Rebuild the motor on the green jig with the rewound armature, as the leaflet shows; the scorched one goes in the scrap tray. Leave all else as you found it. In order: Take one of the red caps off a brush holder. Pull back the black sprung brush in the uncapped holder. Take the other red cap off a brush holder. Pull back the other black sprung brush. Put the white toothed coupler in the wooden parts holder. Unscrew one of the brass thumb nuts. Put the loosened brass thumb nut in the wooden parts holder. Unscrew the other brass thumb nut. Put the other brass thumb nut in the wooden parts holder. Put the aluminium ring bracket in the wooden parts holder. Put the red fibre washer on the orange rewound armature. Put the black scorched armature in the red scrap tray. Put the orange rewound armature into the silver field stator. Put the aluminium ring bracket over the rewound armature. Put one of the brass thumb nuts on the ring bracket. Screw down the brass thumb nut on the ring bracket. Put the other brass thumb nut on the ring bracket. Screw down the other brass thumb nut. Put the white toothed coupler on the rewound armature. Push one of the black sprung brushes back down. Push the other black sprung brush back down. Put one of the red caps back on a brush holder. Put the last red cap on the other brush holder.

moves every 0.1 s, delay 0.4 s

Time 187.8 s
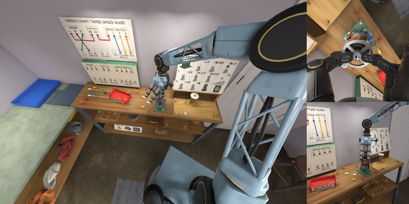C554 R515651386500600500423500437018t500476658i530615665m500518660r470617663e573524303

R517482493500495500500t500503499i500494503m500496499r500494503
R535489488500489500500i500499500r500497501
R548496485500485500500t500503498i500500499m500495497r500498501
R551501484500484501500t500504498i500498501m500493497r500497501
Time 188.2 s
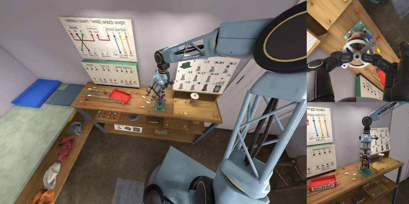C554 R515646386500600500423500437018t500477658i530606671m500518660r470607671e573522300

R552503484500485500500t500505498i500496502r500495502
R552505483500486500500t500505497i500495502m500492496r500495502
R551507483500488500500t500506497m500491496
R551510483500490500500i500498501r500498501
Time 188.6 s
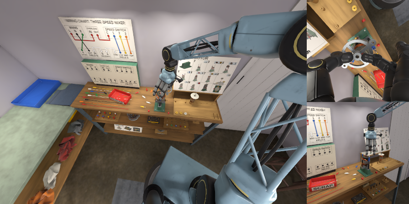C554 R526640383500600500430500429018t500477658i530601674m500518660r470601673e580518292

R550513484500492500500
R549515483500494499500
R549517484500495499500
R549518483499495500500
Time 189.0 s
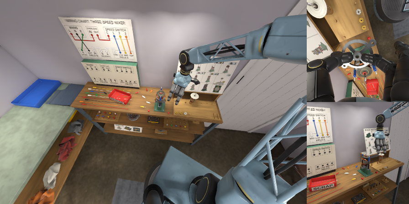C554 R548642377500600500448500415018t500477658i530596675m500518660r470597675e590515282

R549518483500495500500
R549519483500495499500
R544524484500496499500
R539532486500496500500
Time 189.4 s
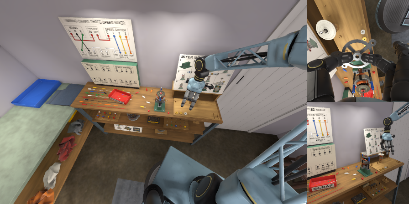C554 R572648370500600500459500409017t500477658i530595676m500518660r470595676e598514276

R529541490500497500500
R518548493
R507552497
R502553498
